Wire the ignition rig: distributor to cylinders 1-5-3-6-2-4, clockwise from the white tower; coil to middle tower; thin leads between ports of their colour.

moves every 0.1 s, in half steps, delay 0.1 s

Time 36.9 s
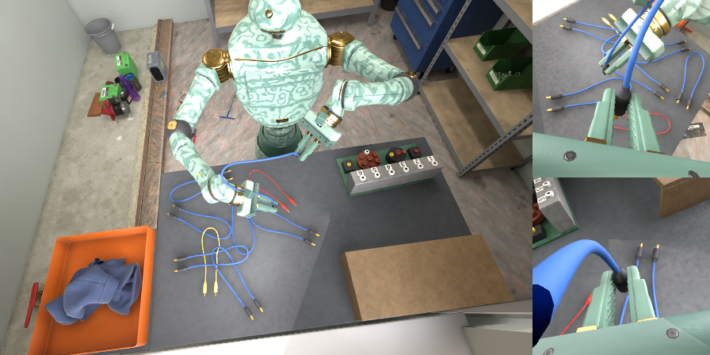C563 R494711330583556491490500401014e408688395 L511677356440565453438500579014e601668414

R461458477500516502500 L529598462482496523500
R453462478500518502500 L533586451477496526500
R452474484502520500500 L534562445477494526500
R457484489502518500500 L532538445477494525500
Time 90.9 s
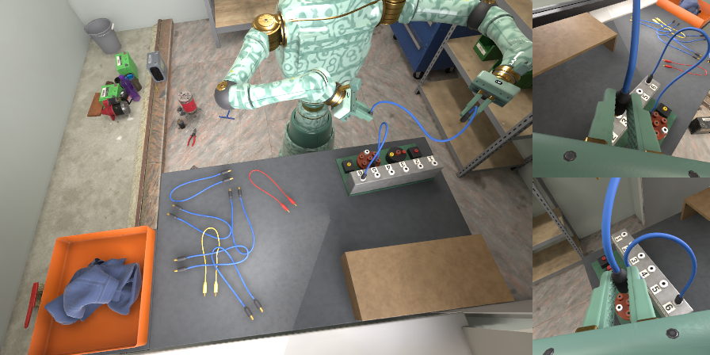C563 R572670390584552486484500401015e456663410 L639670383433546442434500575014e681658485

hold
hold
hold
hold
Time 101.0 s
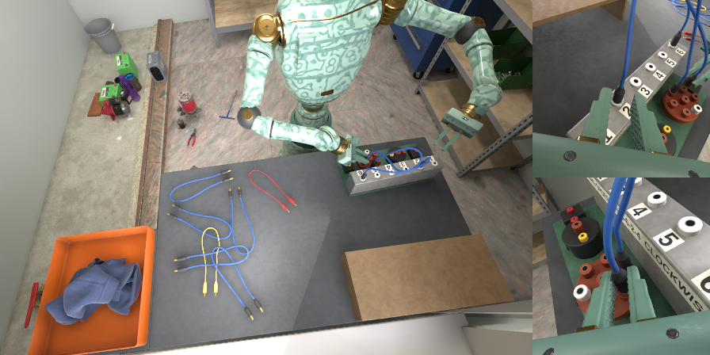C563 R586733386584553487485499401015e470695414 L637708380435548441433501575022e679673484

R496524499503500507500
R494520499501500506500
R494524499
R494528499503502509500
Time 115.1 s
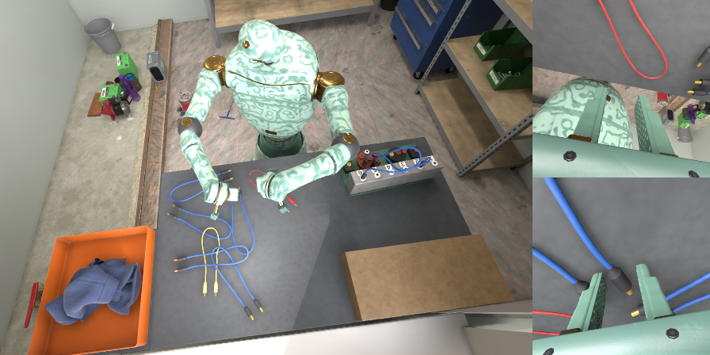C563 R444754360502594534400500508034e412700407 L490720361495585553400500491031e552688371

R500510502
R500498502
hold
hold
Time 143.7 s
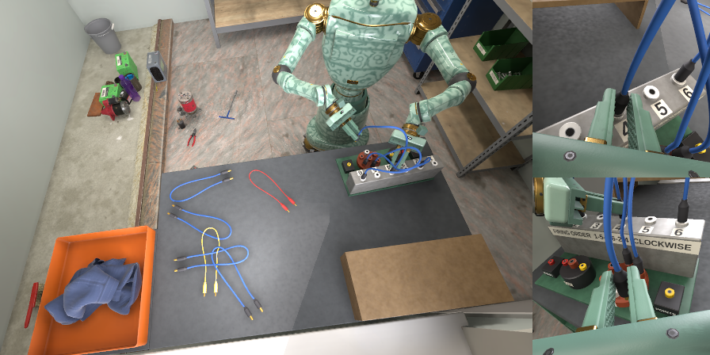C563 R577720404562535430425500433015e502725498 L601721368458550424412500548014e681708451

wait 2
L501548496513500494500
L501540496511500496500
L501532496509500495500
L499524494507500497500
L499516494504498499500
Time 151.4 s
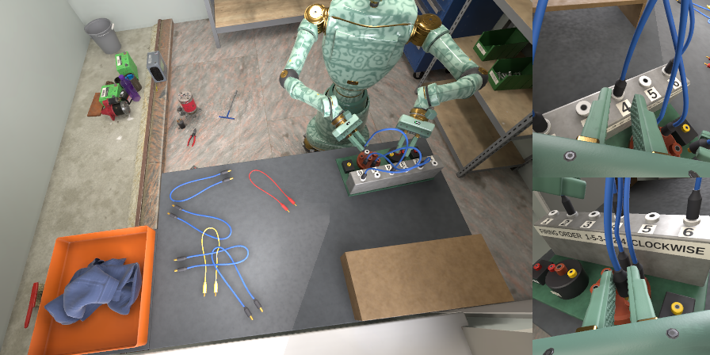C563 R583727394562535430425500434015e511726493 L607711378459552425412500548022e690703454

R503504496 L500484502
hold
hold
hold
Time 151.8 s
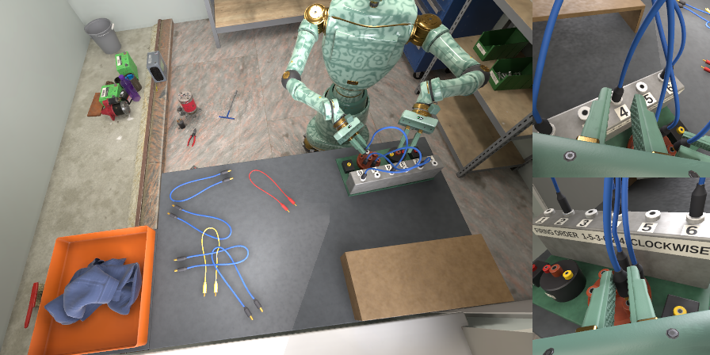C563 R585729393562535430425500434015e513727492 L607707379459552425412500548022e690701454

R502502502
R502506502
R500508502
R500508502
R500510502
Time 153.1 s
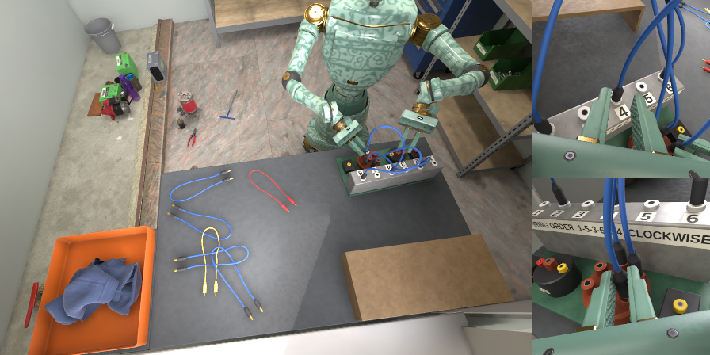C563 R584733393562534429425499434015e514729493 L607707379459552425412500548022e690701454

R502530502
R502534502510500504500
R502538502
R502542502511498506500
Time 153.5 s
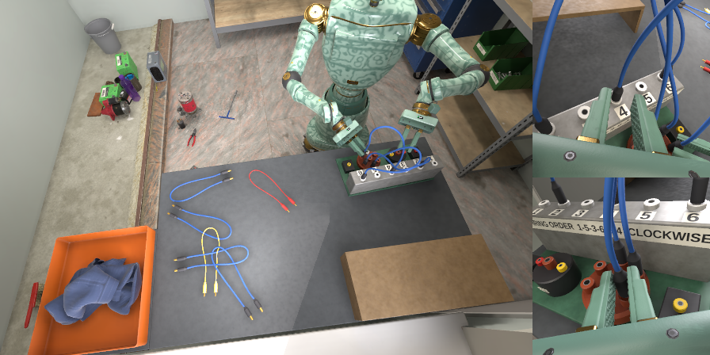C563 R584734393562534429425499434015e514729493 L607707379459552425412501548022e690701454

R502546502513498506500
R500550502515500507500
R499554504
R499502496500500500500 L499504496
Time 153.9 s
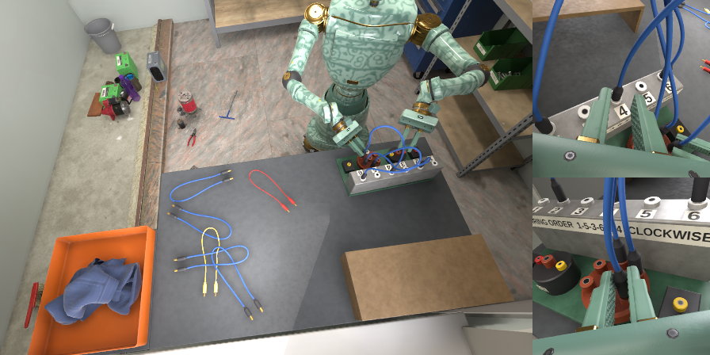C563 R584734393562535429425498434015e514729493 L607707379459552425412501548022e690701454

hold
hold
hold
hold
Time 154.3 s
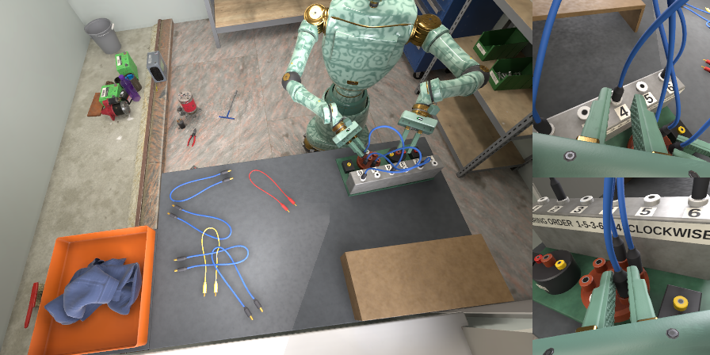C563 R584735393562535430425499434015e514730493 L607708379459552425412500548022e690701454

hold
R501496496
R501492496498500500500
hold
R501492496496502499500
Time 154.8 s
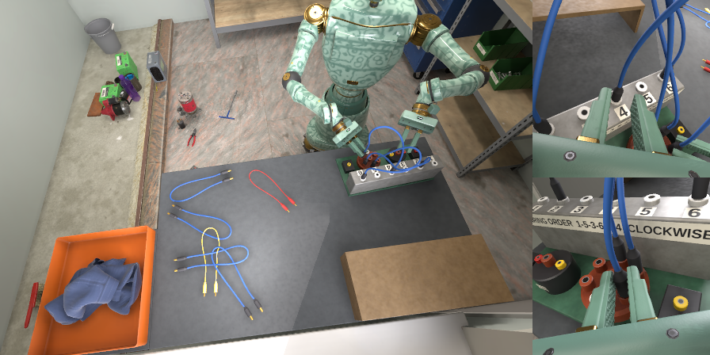C563 R584735393562535430425499433015e514730493 L607707379459552425412500548022e690701454

hold
hold
R500498500500500500500
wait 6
R500498502
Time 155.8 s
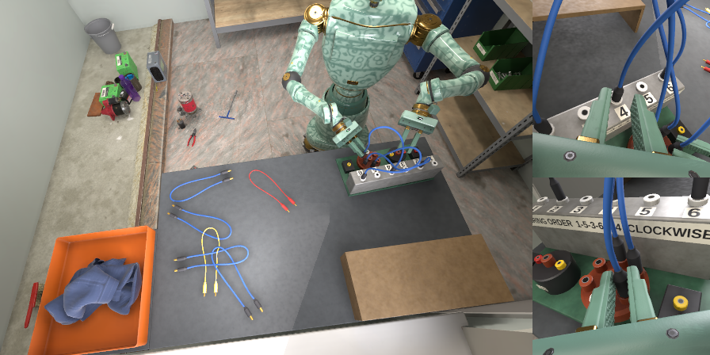C563 R584735393562535430425499434015e514730493 L607708379459552425412500548022e690701454

R500498502500500500510
R500498502500500500508
hold
R493496507498500500500 L506498513
R481488517496500499500 L515496533
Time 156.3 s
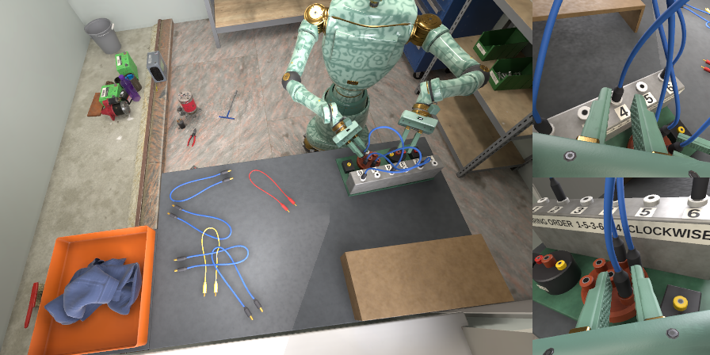C563 R584734393562535430425499434023e513730493 L607707379459552425412500548022e690701454

R470470531 L525488553
R462452542500502500500 L532480571500502500500
R465428541 L536468575500504500500
R472406534500504500500 L532456571502504500500
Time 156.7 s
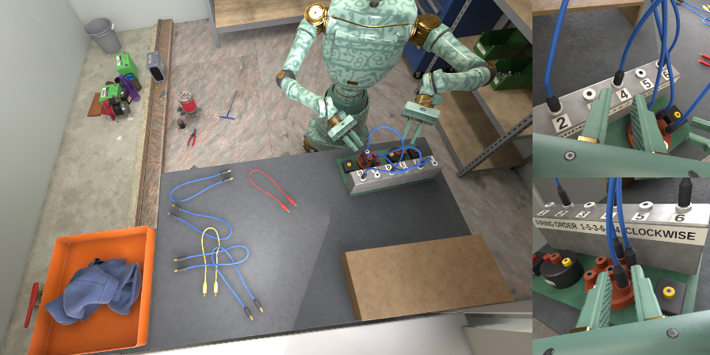C563 R578729399561534429424499434023e505729498 L612706389459552425412501548022e698700457

R480394523 L527446557502504500500
R487390514500502498500 L521440544
R493398507500502498500 L513442531500504500500
R497414504 L505448515
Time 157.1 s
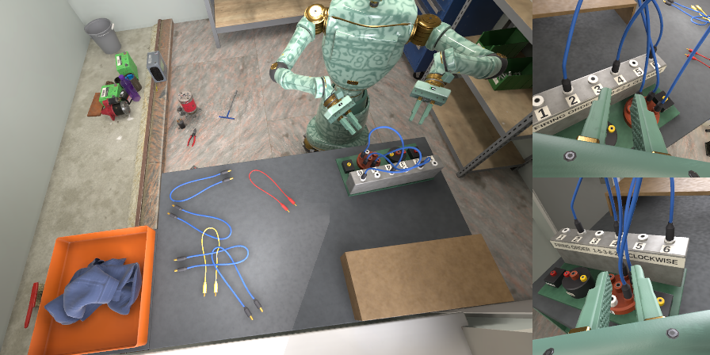C563 R573707404560533427423499436023e499718497 L618695402457552426414500550022e706695462

R500436502 L503460507
R500454500 L500470502
R500472500500502500500 L500482500
hold
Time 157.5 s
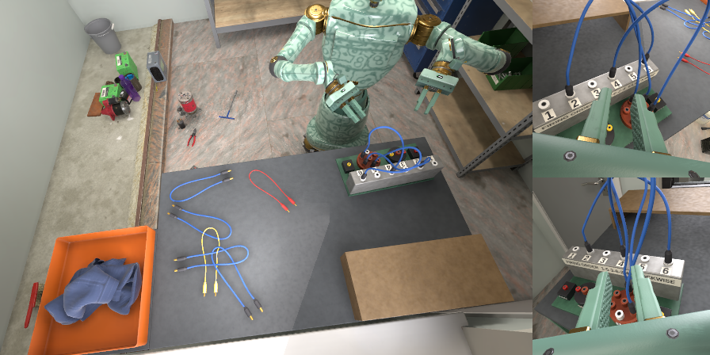C563 R573692405560534427423499436023e500709495 L619686404456552427414500552022e705691462

R502498502500500500500 L500498502
hold
hold
L500492510500502500500
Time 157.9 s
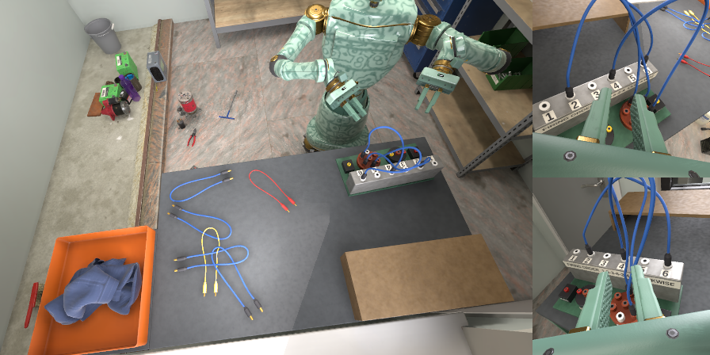C563 R573691405559534427422499437023e500708495 L619685404456552427414500552022e705690462

L498484524500506500500
L493474541500510502500
L490466557500514502500
L491468563500518500500
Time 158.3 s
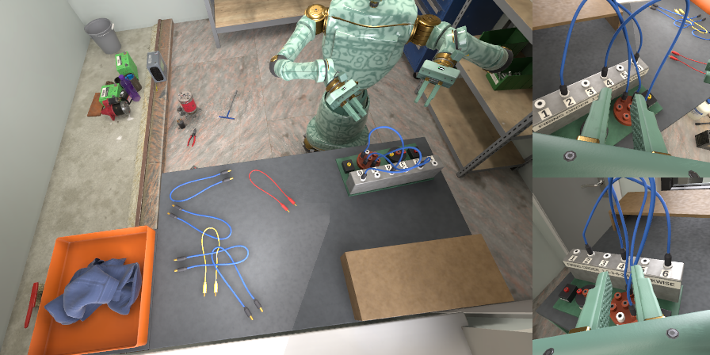C563 R573691405559534427422499437023e500708495 L618681411452552429417500556022e706689463

L491474561500516500500
L491480549500512502500
L494486535500510500500
L497490520
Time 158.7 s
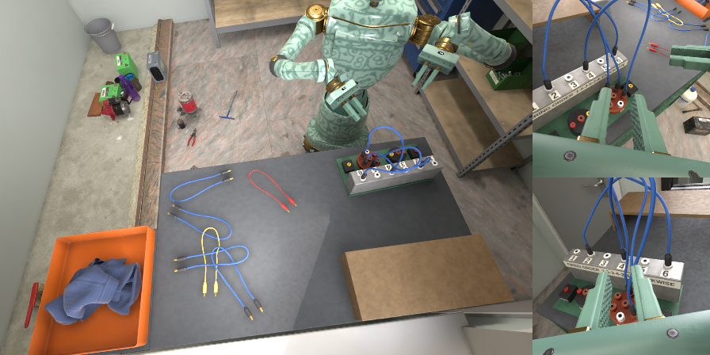C563 R573691405559534427422499437023e500708495 L616676422444551435424500565022e708687465

L499496508500502500500
hold
hold
hold
hold
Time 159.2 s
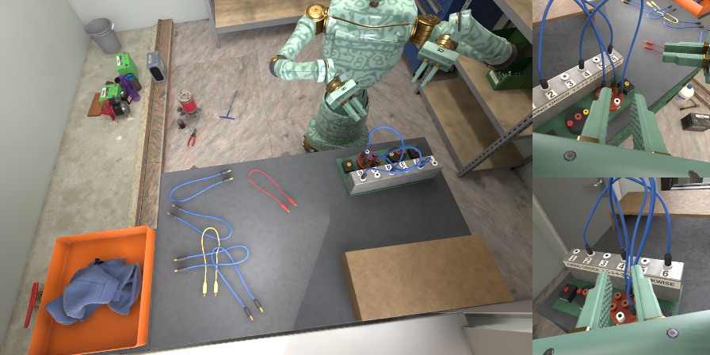C563 R573691405559534427422499437023e500708495 L616675424443551436425500566022e708687465

B501498501
B503496502
B504494503
B506492504
B507489505
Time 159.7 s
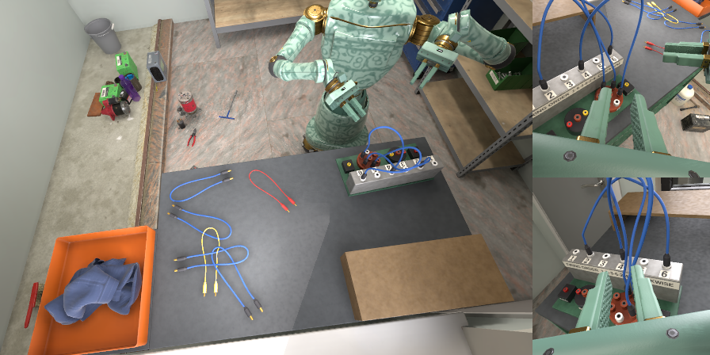C563 R572691404560534427423499437023e499708493 L615675423444551435425500566022e707687465

B508488506
B509486507
B510484508
B512482509
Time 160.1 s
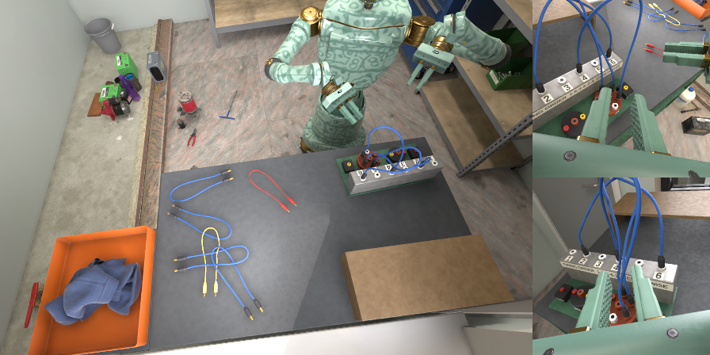C563 R569691402561534428424499435023e494708489 L612675422445551434424500564022e703687465

B513481509
B514479510
B515477511
B516476512
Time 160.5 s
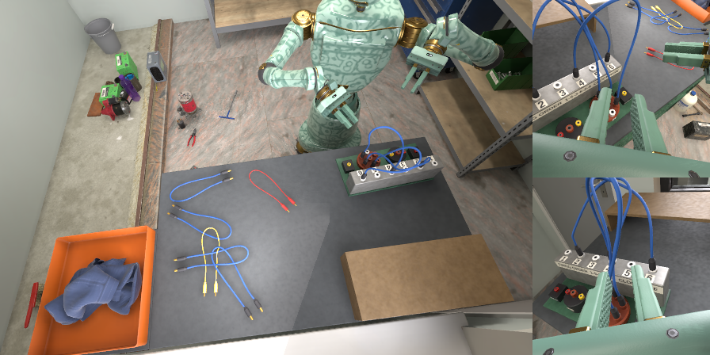C563 R564691397563534430426499433023e486708483 L606675418447551433422500562022e696687464

B517475512
B518473513
B519471514
B520470514
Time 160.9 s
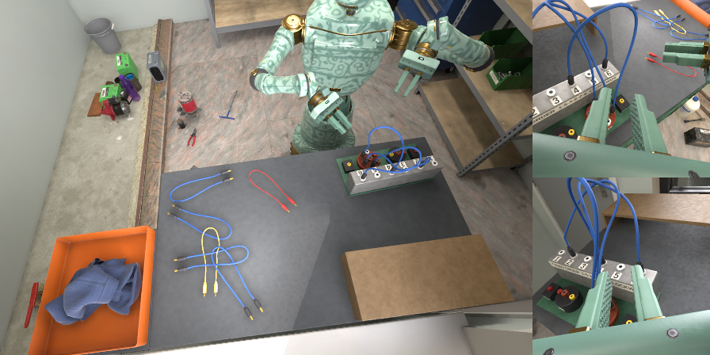C563 R558691391566534432428499430023e477708474 L599675414449551431419500559022e687687463

B521469515
B521468516
B522467516
L500498502 B523467516
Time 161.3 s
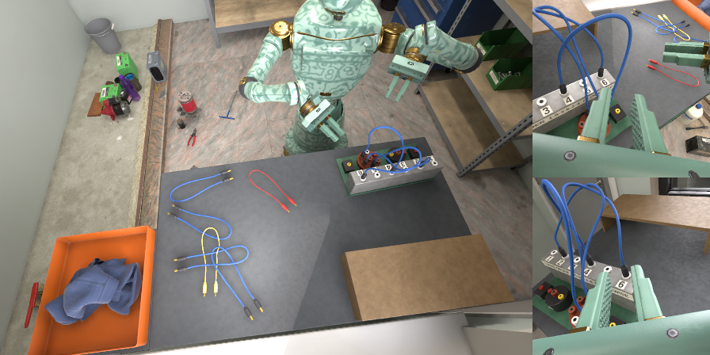C563 R550691384569534436432499427023e466708463 L591675408453551428417500555022e676687462

B523466517
B523465517
B524464517
B524464517
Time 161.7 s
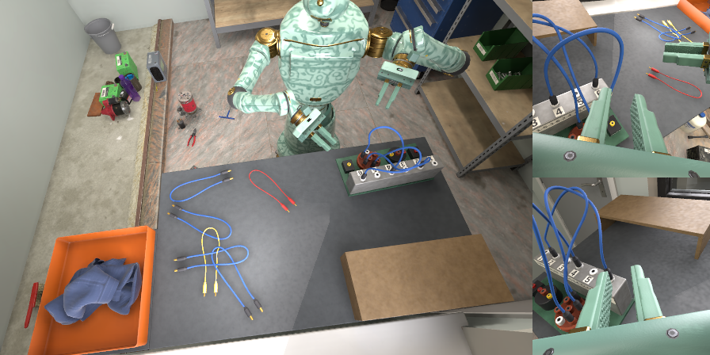C563 R542691375572534439436499423023e454708449 L581675402456551426414500551022e664687459

B524464518
B525464518
B525463518
B525463518
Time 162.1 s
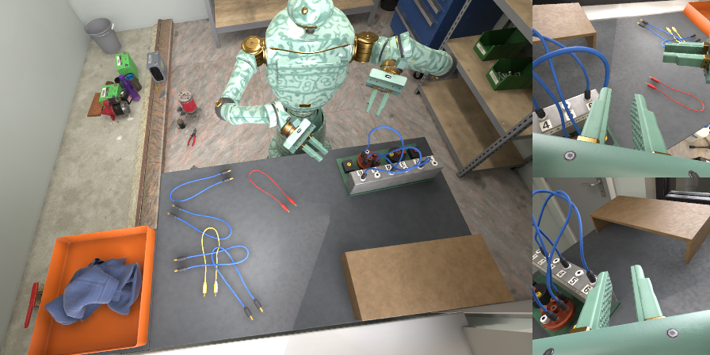C563 R535691365575534443440499420023e442708435 L572675394460551424411500546022e651687456

B525463518
B524464517
B524464517
B524465517
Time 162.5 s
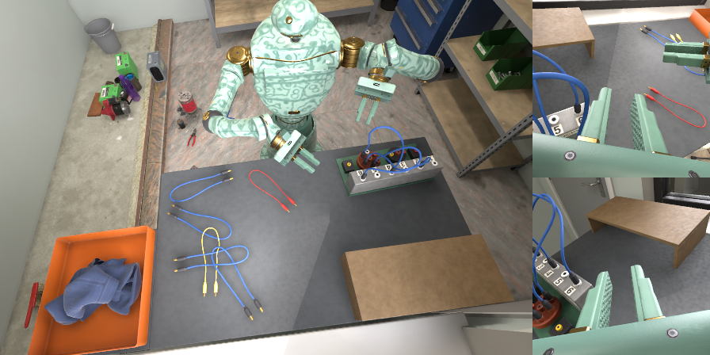C563 R526691353578534448445499417023e428708415 L562675385465551422409500541022e636687451

B523465517
B523466517
B523467517
B522468516
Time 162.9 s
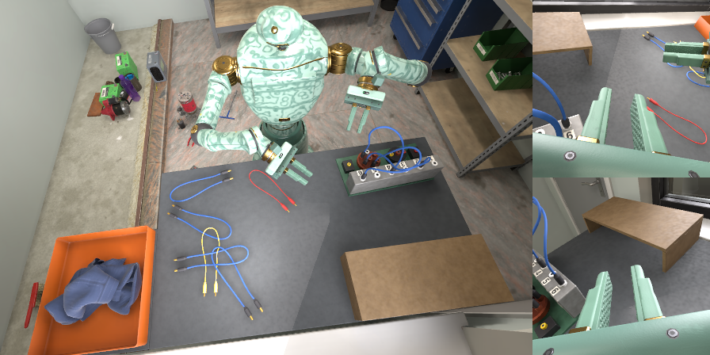C563 R521691345581534452449499414023e421708404 L555675378469551420407500536022e627687448

B521468515
B520469515
B519471514
B519472514
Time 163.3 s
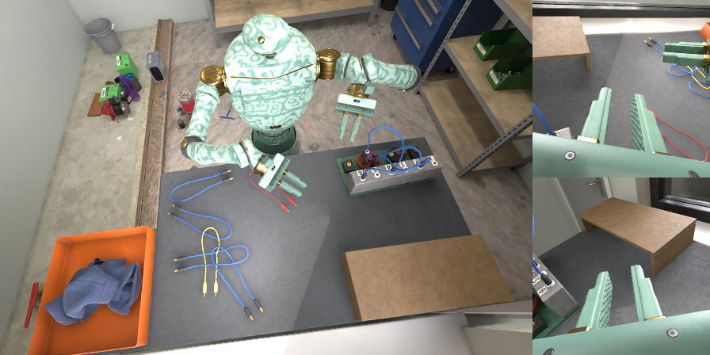C563 R515691335583534456453499412023e413708389 L548675370473551419405500532022e617687443

B518473513
B517475512
B516476511
B515478511
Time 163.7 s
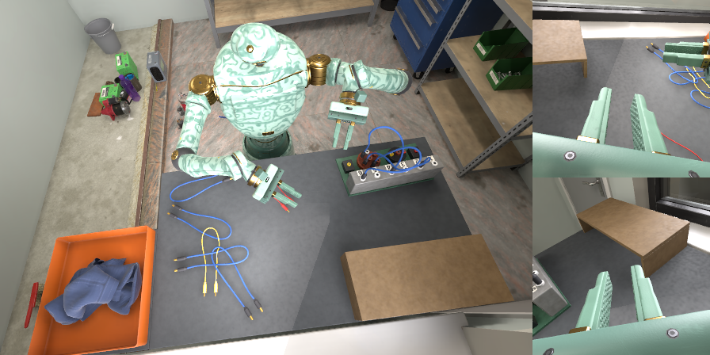C563 R511691327585534459457499410023e407708377 L542675362476551418404500528022e608687439

B514479510
B512481509
B511483509
B510485508
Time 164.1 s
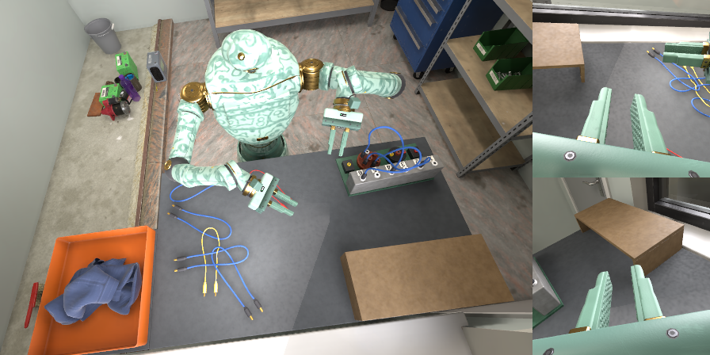C563 R508691320586534462460499408023e402708365 L538675356479551417403500525022e600687435

B509486506
B508488505
B507490505
B505493504
